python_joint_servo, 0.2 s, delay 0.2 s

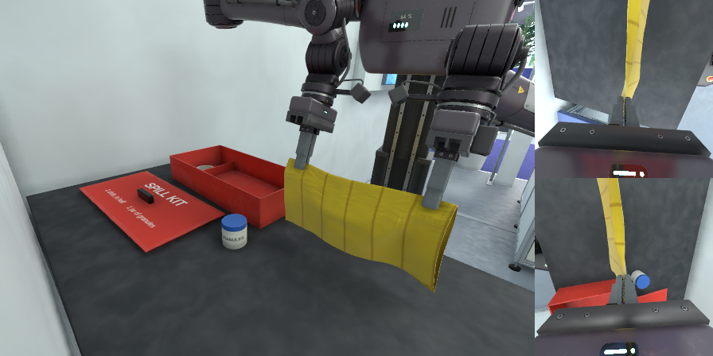R joints 82 40 -99 126 -82 -30 91, 391 -128 185, 29 -3 -96, 95 -10 29, 2. L joints 9 23 -46 123 49 -105 86, 416 103 185, 28 -3 -96, -95 10 -28, 2. Torso joints 838. Base. Camera 835 95 354, -76 -53 -38, -58 82 3
right.servo_j([1.433, 0.704, -1.729, 2.193, -1.430, -0.526, 1.584])
right.gripper.move(0.002)
left.servo_j([0.153, 0.405, -0.800, 2.155, 0.850, -1.829, 1.505])
left.gripper.move(0.002)
torso.move(0.838)
base.move(0.000, 0.000, 0.000)

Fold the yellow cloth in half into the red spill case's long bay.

right.servo_j([1.814, 0.737, -1.892, 2.400, -1.407, -0.441, 1.729])
right.gripper.move(0.000)
left.servo_j([0.344, 0.504, -0.945, 2.314, 0.762, -1.888, 1.788])
left.gripper.move(0.001)
torso.move(0.837)
